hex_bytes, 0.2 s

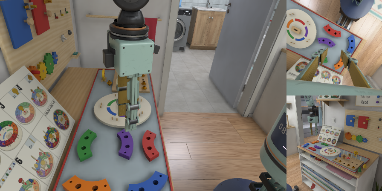R -29 351 449, -1 100 1, 38 2 -93, 62. Base. Camera 557, 3 52 85, 100 -6 0

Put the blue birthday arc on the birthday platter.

88CA8A9A57F07FF73CA60800800800
